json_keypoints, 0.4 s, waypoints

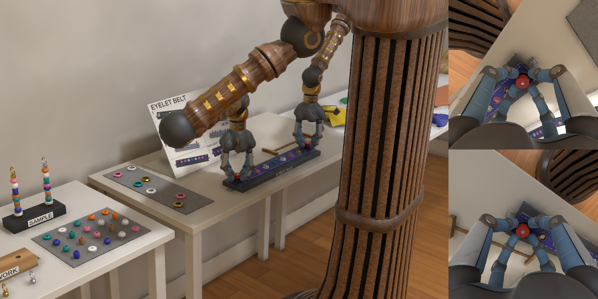R 337 -321 53, 0 0 -100, 35 93 0, 36, tips 0 -28 179, 27 0 179, 0 28 178, -27 0 179. L 388 120 52, 0 -1 -100, 15 99 -1, 36, tips 0 28 179, 27 0 179, 0 -27 179, -27 0 179. Base. Camera -726 1727 942, 55 -75 -38, -81 -59 1
{"right": {"points": [337.5, -321.2, 173.0, 327.6, -347.5, 53.0, 347.4, -295.2, 53.0], "thumb": [0.0, -27.7, 178.6], "index": [27.4, 0.3, 178.7], "middle": [0.2, 27.9, 178.5], "ring": [-27.4, 0.2, 178.5]}, "left": {"points": [388.3, 121.5, 172.4, 392.0, 147.6, 52.1, 383.8, 92.6, 52.8], "thumb": [0.0, 27.9, 178.9], "index": [27.3, 0.1, 179.0], "middle": [-0.1, -27.3, 178.7], "ring": [-27.4, 0.1, 178.6]}, "base": [0.0, 0.0, 0.000]}

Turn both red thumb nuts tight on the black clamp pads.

{"right": {"points": [337.3, -322.3, 172.5, 348.3, -347.9, 52.4, 326.2, -296.4, 52.5], "thumb": [0.0, -26.5, 178.5], "index": [27.1, 0.3, 178.7], "middle": [-0.8, 26.7, 178.6], "ring": [-27.5, 0.3, 178.5]}, "left": {"points": [386.5, 119.8, 172.7, 370.8, 141.7, 52.5, 403.2, 96.6, 52.9], "thumb": [0.0, 27.8, 179.0], "index": [27.0, 0.2, 178.7], "middle": [0.3, -27.1, 178.7], "ring": [-26.7, 0.1, 178.7]}, "base": [-0.5, -0.2, 0.000]}
